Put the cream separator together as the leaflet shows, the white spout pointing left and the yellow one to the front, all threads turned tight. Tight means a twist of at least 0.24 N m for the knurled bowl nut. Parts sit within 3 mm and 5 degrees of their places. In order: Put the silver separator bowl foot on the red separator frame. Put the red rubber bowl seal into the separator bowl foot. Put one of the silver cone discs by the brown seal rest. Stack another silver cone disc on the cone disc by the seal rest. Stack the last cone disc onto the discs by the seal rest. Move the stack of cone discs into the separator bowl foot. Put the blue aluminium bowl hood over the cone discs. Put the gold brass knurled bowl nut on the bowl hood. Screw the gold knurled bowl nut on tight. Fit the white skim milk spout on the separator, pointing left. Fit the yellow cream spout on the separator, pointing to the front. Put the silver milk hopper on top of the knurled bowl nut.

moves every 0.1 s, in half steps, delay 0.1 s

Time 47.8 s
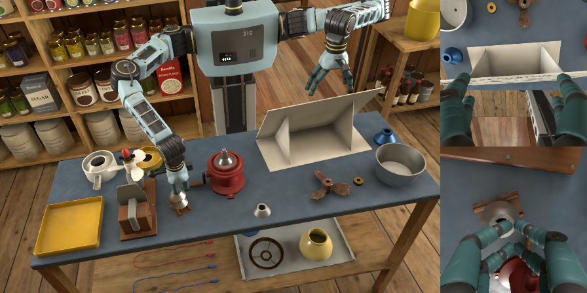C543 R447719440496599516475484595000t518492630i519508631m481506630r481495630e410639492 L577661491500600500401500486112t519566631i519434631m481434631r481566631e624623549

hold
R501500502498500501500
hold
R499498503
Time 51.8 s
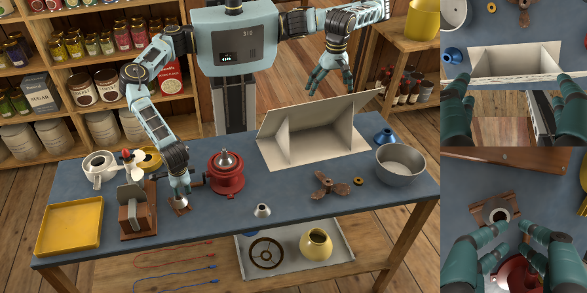C543 R448719439492596527476472593012t518485631i519514632m481514631r481486631e417641488 L577661491500600500401500486112t519566631i519434631m481434631r481566631e624623549

B508506500
B520514500
B530521501
B533523501
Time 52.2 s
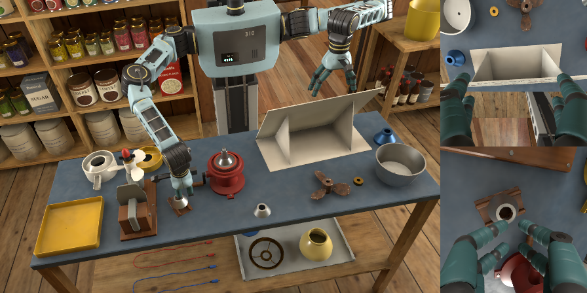C543 R451719435492596526476472593012t518485631i519514632m481514631r481486631e421641485 L580661487500600499401500486112t519566631i519434631m481434631r481566631e627623546

B527519501
B514510500
L489490517499500498500
hold
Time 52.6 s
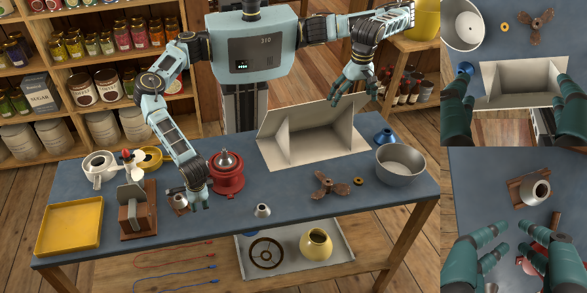C543 R462720425491596527476471593012t518485631i519514632m481514631r481486631e430641475 L591662476499600501401499485112t519566631i519434631m481434631r481566631e637623537

hold
L503504494
hold
hold
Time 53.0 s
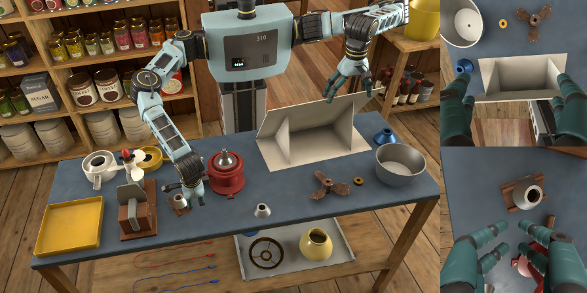C543 R460719426492596527476472593012t518485631i519514632m481514631r481486631e429641475 L589661478500600500401500485112t519566631i519434631m481434631r481566631e636623536

hold
hold
hold
hold
